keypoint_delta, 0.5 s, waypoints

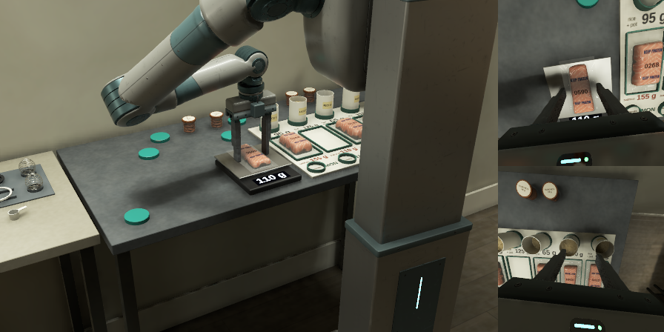R 368 625 1826, 0 100 0, 92 0 40, 75. L -1 712 1420, 0 100 0, 87 0 49, 76. Base. Camera 761, -1 47 88, 100 1 0

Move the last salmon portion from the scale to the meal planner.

R500500500 L499500500471500484530501517 B500500500
